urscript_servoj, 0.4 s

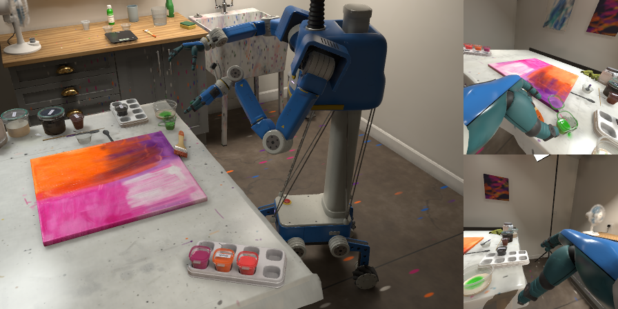R joints 22 79 -25 117 43 -27 84, 613 -255 163, 42 60 -68, 91 -24 34, 96, tips 15 -12 123, 21 106 124, 4 106 125. L joints 22 11 -33 124 -36 -104 116, 566 115 111, 79 -20 -59, -25 -97 -1, 47, tips 15 -5 124, 15 -89 126, 6 -44 74. Torso joints 581. Base. Camera 454 1830 907, -3 -86 -51, -100 4 -2
servoj([0.3902, 1.3795, -0.4335, 2.0444, 0.7493, -0.4658, 1.4610]) # right
rq_move(0) # right
set_thumb([0.015, -0.012, 0.123]) # right
set_index([0.021, 0.106, 0.124]) # right
set_middle([0.004, 0.106, 0.125]) # right
servoj([0.3910, 0.1902, -0.5726, 2.1641, -0.6324, -1.8200, 2.0160]) # left
rq_move(130) # left
set_thumb([0.015, -0.005, 0.124]) # left
set_index([0.015, -0.089, 0.126]) # left
set_middle([0.006, -0.044, 0.074]) # left
set_torso([0.581])
set_base([0.000, 0.000, 0.0000])

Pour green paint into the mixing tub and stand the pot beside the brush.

servoj([0.3905, 1.3796, -0.4329, 2.0457, 0.7487, -0.4671, 1.4616]) # right
set_thumb([0.014, -0.013, 0.124]) # right
servoj([0.4821, 0.1528, -0.5194, 2.1809, -0.5906, -1.9851, 1.8759]) # left
set_thumb([0.015, -0.004, 0.124]) # left
set_base([0.000, 0.000, -0.0002])
